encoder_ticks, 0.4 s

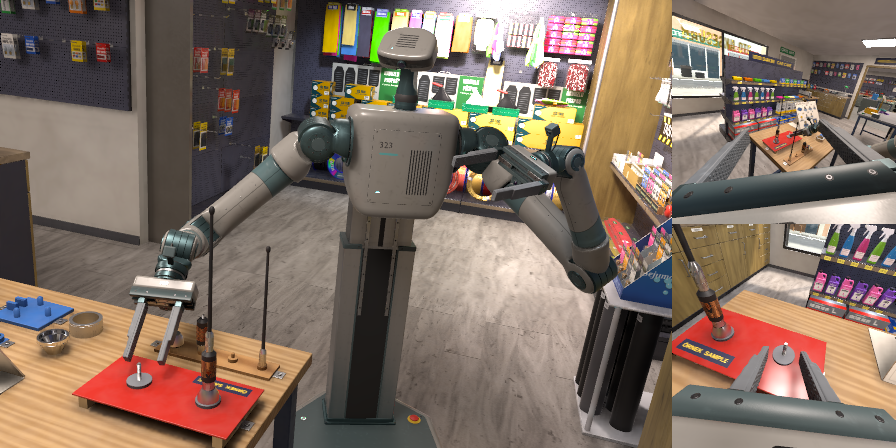R joints -4 46 15 109 -144 57 15, 612 -590 72, 79 -13 -60, -16 -99 0, 56. L joints 41 35 -8 142 -96 66 25, 480 75 443, 37 -92 -12, -87 -39 30, 128. Torso joints 769. Base. Camera 1640 -367 695, -95 12 -30, 10 99 8
1998,2567,2219,3286,411,2699,2214,56,2510,2442,1960,3664,952,2803,2335,128,769,0,0,2048

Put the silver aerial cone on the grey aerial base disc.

1804,2527,2363,3434,416,2708,2228,56,2510,2442,1960,3663,952,2803,2334,128,769,0,0,2048
